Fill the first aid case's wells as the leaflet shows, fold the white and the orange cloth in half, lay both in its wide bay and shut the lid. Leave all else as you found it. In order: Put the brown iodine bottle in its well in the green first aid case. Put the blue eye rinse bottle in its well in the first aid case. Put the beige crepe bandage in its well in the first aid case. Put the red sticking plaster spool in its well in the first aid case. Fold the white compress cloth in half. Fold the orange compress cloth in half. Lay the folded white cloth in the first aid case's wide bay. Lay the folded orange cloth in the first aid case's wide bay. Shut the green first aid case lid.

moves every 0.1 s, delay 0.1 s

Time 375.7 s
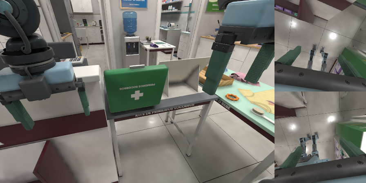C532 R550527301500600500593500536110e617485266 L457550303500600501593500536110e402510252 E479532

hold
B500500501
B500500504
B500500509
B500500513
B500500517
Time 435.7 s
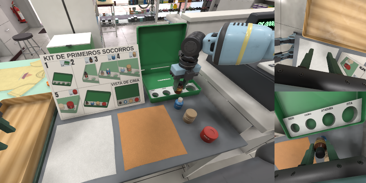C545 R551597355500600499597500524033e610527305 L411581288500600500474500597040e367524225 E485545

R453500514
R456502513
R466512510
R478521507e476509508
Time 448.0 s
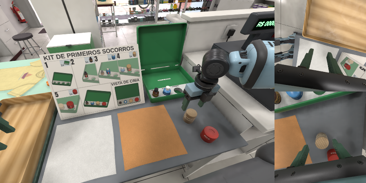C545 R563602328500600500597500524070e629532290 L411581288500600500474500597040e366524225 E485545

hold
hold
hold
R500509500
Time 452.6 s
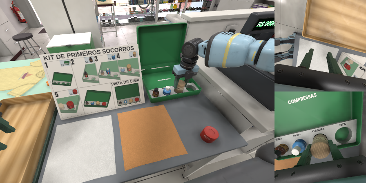C545 R561609370500600500597501524047e605535309 L411581288500600500474500597040e367524225 E485545

R500505500
R500505500
R500506500
R500506500
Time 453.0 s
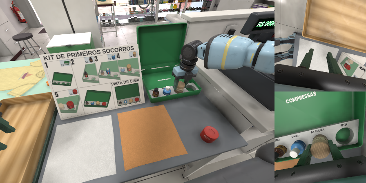C545 R561611371499600500597501524047e604536309 L411581288500600500474500597040e367524225 E485545

R500506500
R500505500
R500505500
R500505500
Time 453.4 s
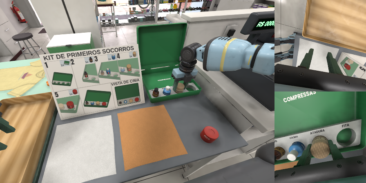C545 R561614370499600500597501524047e604537309 L411581288500600500474500597040e367524225 E485545

R500505500
R500505500
R500500500
hold
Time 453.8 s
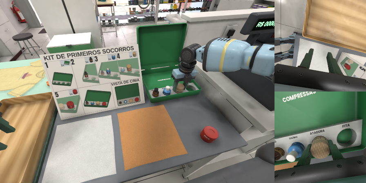C545 R561614371499600500597501524047e604538310 L411581288500600500474500597040e367524225 E485545

hold
hold
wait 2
R500500501500500500510
R500500501500500500506
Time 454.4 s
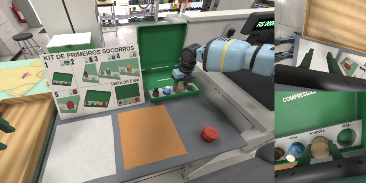C545 R561614370499600500597501524047e604538309 L411581288500600500474500597040e367524225 E485545

hold
hold
R500494499
R500482499
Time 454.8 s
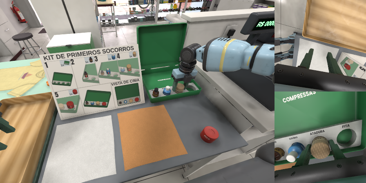C545 R561614371499600500597501524053e604538310 L411581288500600500474500597040e367524225 E485545

R501471496500500500524
R503466488500499500500
R506472475500497500500
R510487461500495500500e531490479 Le500500500
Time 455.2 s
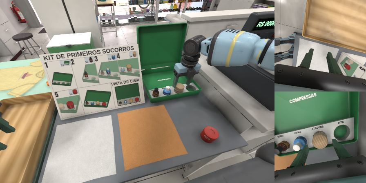C545 R562603368500600500597500524076e608533307 L411581288500600500474500597040e367524225 E485545

R513499452500494500500e534494475
R513503450499494500500
R513503450499494500500
R513503449499494500500
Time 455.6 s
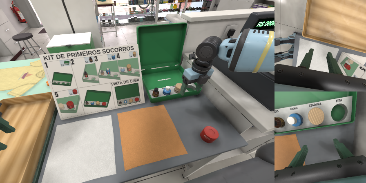C545 R567600349500600501595500532077e622531296 L411581288500600500474500597040e367524225 E485545

R512502449500495500500
R512502450500495500500
R513503451499494499500
R513503452499494499500
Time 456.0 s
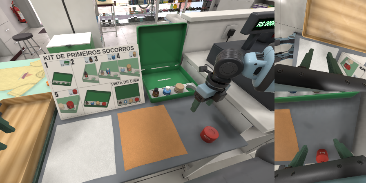C545 R572601326500600501592500540077e636535282 L411581288500600500474500597040e367524225 E485545

R511502457499495500500
R508502467499496500500
R505502479
R502501491
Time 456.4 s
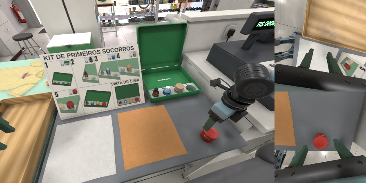C545 R577602308500600501588500547077e643541269 L411581288500600500474500597040e367524225 E485545

hold
R500500500
hold
R500504500
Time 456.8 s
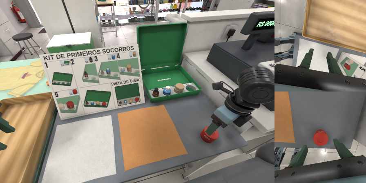C545 R578602305500600500588500548077e644541267 L411581288500600500474500597040e367524225 E485545

R501512500
R501520501500499500500
R500524501
R500523501
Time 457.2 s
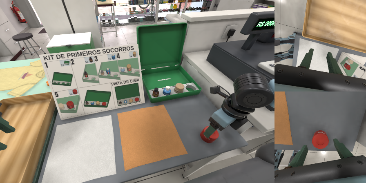C545 R578609306500600500587500548077e644542267 L411581288500600500474500597040e367524225 E485545

R501519501
R501514500
R500507500
hold
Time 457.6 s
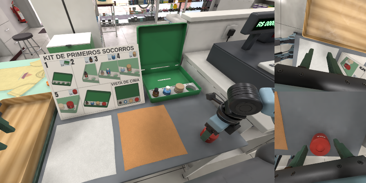C545 R578616306500600500587500549077e643543269 L411581288500600500474500597040e367524225 E485545

hold
R500500500500500500473
hold
hold
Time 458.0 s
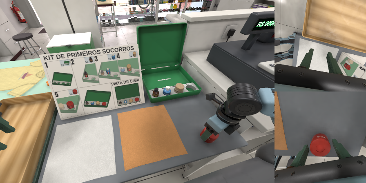C545 R578616306500600500587500548063e643543269 L411581288500600500474500597040e367524225 E485545

hold
hold
hold
R500500500500500500494
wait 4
R500488500
R499475501
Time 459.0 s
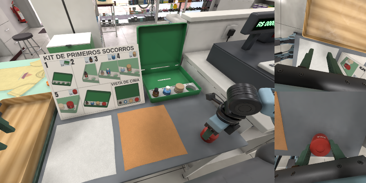C545 R578616306500600500587500548053e643543269 L411581288500600500474500597040e367524225 E485545

R499466508
R500465517e498490506
R501477531e492486515 Le501498500
R501491543500501500500
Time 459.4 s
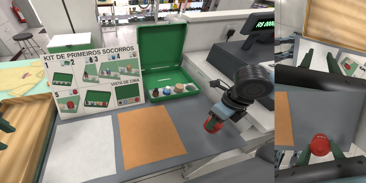C545 R578602312500600500587500549053e643541269 L411582288500600501474499597040e367524225 E485545

R502498549
R502500549
R502500549
R502500549e479491526
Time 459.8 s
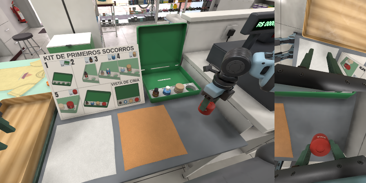C545 R579601333500600499588500548053e637536280 L411581288500600500474500597040e367524225 E485545

R502501549e478491526
R502500549e476494526
R502500548e474497526
R502500548e472499527
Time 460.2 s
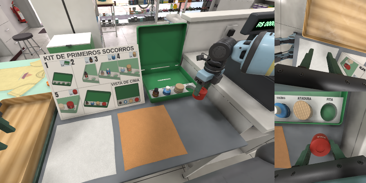C545 R580601354500600499588500548053e627533292 L411581288500600500474500597040e367524225 E485545

R502502546e469501525
R502505542e469504523
R502512528
R501517513
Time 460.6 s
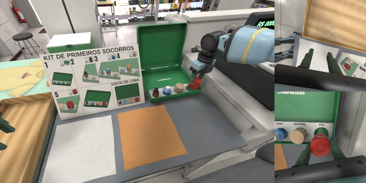C545 R580602374500600500588500548053e614533303 L411581288500600500474500597040e367524225 E485545

R501512504
hold
hold
hold
R500502499
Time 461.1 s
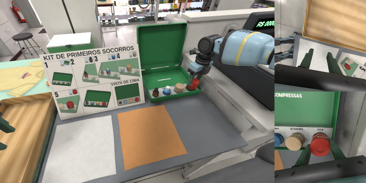C545 R581606376500600500588500548053e611536306 L411581288500600500474500597040e367524225 E485545

R499505499
R499506499
R499506500
R500506500
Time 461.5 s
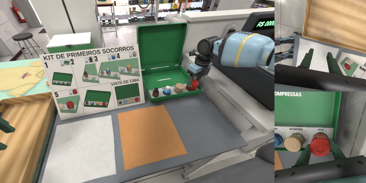C545 R580608375500600500588500548053e610536306 L411581288500600500474500597040e367524225 E485545

R500505500
R500505500
R500506500
R500506500
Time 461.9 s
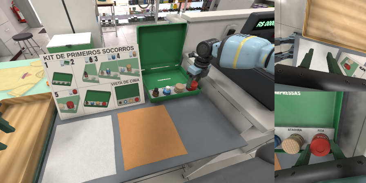C545 R580611375500600500588500548053e610537306 L411581288500600500474500597040e367524225 E485545

R500505500
R500505500
R501505500
R501506500
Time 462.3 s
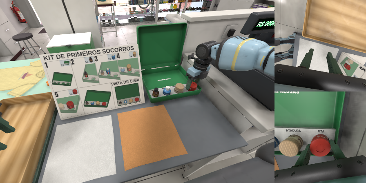C545 R580613375500600500588500548053e610539306 L411581288500600500474500597040e367524225 E485545

R500506500
R500505500
R500503500
R500500500
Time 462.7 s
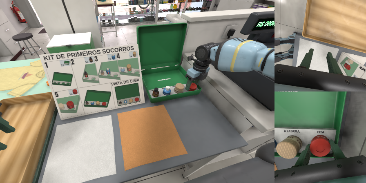C545 R580615375500600500588500548053e610540307 L411581288500600500474500597040e367524225 E485545

hold
hold
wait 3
R500500500500500500510
R500500500500500500507
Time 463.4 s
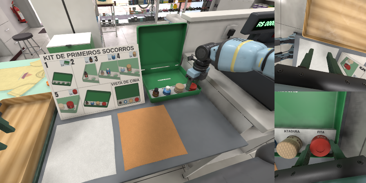C545 R580615375500600500588500548053e610540307 L411581288500600500474500597040e367524225 E485545

hold
hold
hold
R500491500
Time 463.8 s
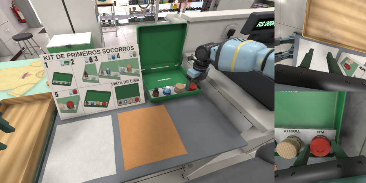C545 R580615375500600500588500548060e610540307 L411581288500600500474500597040e367524225 E485545

R500478500
R495467497500498500500
R488463491499497500500
R477470482500494501500
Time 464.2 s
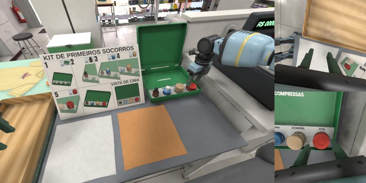C545 R579604374500600500587500549060e611536306 L411581288500600500474500597040e367524225 E485545

R467485473500491501500e506487495
R461494469500490500500
R459496468500489500480
R458497468499489500500
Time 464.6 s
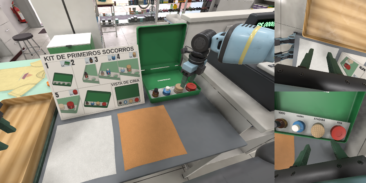C545 R564598363500600501580500560060e613532304 L411582288500600500474500597040e367524225 E485545

R459496468499489500500e491493504 Le500501500
R459496468500489500500e489491505
R459496467500490501500e488494506
R458496468499489501500e484495508
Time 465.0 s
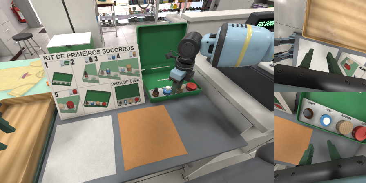C545 R546596348500600501568499573040e610528305 L411581288500600500474500597040e367523225 E485545

R458497469499488500500e479494510
R458498469500488500500e475495511
R457500469500487501500e473497511
R457503470499485500500e468498512
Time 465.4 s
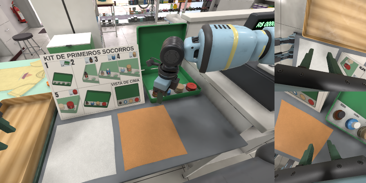C545 R528595334500600500554500584040e601526309 L411582288500600500474500597040e367523225 E485545

R456504472500484500500e463499512
R456506474500483501500e463499510
R457510475499483501500
R458509477500482500500 L503507501
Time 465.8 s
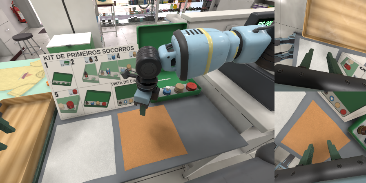C545 R509597321500600500531500595040e586525314 L411581288500600500474500597040e367523225 E485545

R458509477500482500500 L507518502500501500500
R458510477500482501500 L511530502
R458511477500482501500e458505500 L514538503500502500500
R459511477500482500500 L515543503
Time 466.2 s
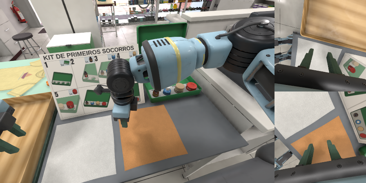C545 R490601311500600500504500600040e568528317 L415591289500600500475500597040e367526228 E485545

R460511478500483500500 L514544503500501500500
R467521481500486500500 L511543502500501500500e505512518
R476531487500490501500 L506541502
R488533493500494501500e482518497 L503535501
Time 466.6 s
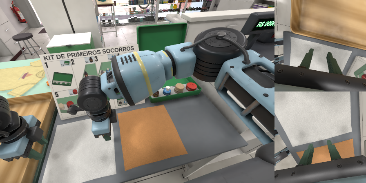C545 R474610302500600500480501598040e549533316 L420610290500600500477500597040e369531237 E485545

R496528498 L501526500
R500517500 L500515500
R501507500
hold
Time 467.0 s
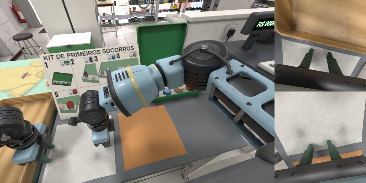C545 R472620301500600499477500597040e544540315 L420620290500600500477500597040e370536240 E485545

R500500500
L500500500
R501503501501501500500 L502502504500501499500
R504508502501502499500 L504505510500502499500
R504510501 L504506510
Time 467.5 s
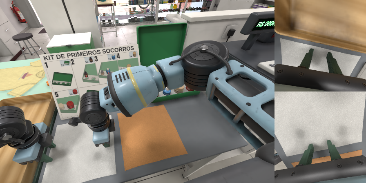C545 R472620302500600500478500597040e544540315 L421620291500600500478500597040e370536240 E485545

R502509501500501500500 L502506505
R500506501 L501505500
R500505501 L500503499
R500504500 L500502500
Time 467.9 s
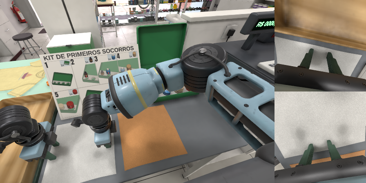C545 R473623302500600500479500598040e544542315 L422623293500600500479500598040e372538243 E485545

R500503500 L499503500
hold
R500502501500500500491 L500502500500500500491
hold
R500502501500500500491
L499502500500500500491
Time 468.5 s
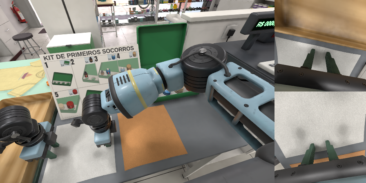C545 R473623302500600500479500598032e544542315 L422623293500600500479500598032e372538243 E485545

R500502500500500500491
L499503499499500500491
R500502501500500500492
L500502500500500500493
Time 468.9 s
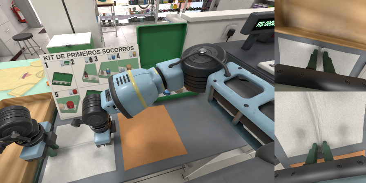C545 R473623302500600500479500598017e544542315 L422623293500600500479500598015e372538243 E485545

R501503501500500500496
L499502500500500500497
R501502500500500500497
L500503499500500500497
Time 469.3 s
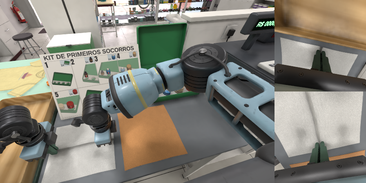C545 R473623302500600500479500598003e545542315 L422623293500600501479500598003e372538243 E485545

hold
L499502500
hold
R501503500
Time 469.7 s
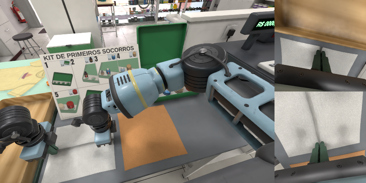C545 R473623302500600500479500598003e545542315 L422623293500600501479499598002e372538243 E485545

hold
hold
R500490504500499499500 L499490501499500500500
R498476509 L498476503499499500500
R496465514500498500500 L498465506
